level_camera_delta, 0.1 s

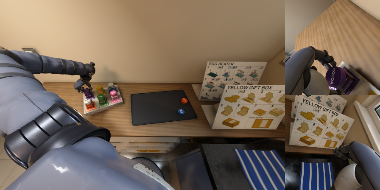R 499 264 -13, 0 100 0, 55 0 83, 96, tips 15 -12 123, 21 106 124, 4 106 125, -13 107 122, -28 104 102. L -427 534 489, -1 100 0, 100 1 2, 51, tips 15 -14 124, 24 -80 125, 6 -80 125, -10 -40 66, -21 -39 60. Base. Head 34 50. Camera 634, 0 77 64, 100 0 0

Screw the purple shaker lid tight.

R500500501 L500501501500500500498t500497500i500502500m500503500r500499499l500500500 E500500
